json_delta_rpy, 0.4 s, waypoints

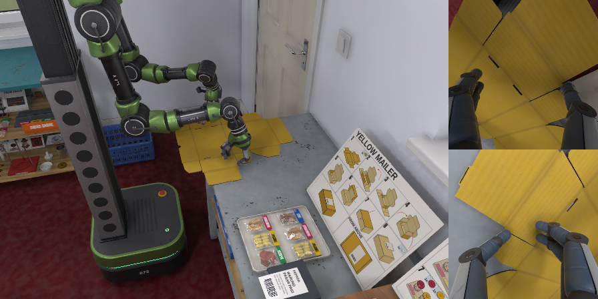R 471 -289 24, -18 18 -97, -68 69 26, 40, tips 0 -29 146, 12 28 147, -12 28 147. L 438 15 32, -19 -20 -96, 68 68 -27, 126, tips 0 75 145, 12 -74 146, -12 -74 146. Base. Camera 213 -1367 977, 16 76 -63, 97 -22 -3

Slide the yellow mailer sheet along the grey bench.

{"right": {"position": {"x": -7.6, "y": 9.4, "z": -5.6}, "rotation": {"roll": 0.6, "pitch": 1.0, "yaw": 0.1}, "thumb": {"thumb_x": 0.0, "thumb_y": 0.0, "thumb_z": 0.7}, "index": {"index_x": 0.0, "index_y": 0.3, "index_z": 0.1}, "middle": {"middle_x": 0.0, "middle_y": 0.3, "middle_z": 0.1}}, "left": {"position": {"x": -3.9, "y": 6.3, "z": 0.6}, "rotation": {"roll": 0.1, "pitch": 0.1, "yaw": 0.0}, "thumb": {"thumb_x": 0.0, "thumb_y": 0.1, "thumb_z": -0.1}, "index": {"index_x": 0.0, "index_y": -0.3, "index_z": -0.1}, "middle": {"middle_x": 0.0, "middle_y": -0.3, "middle_z": -0.1}}}
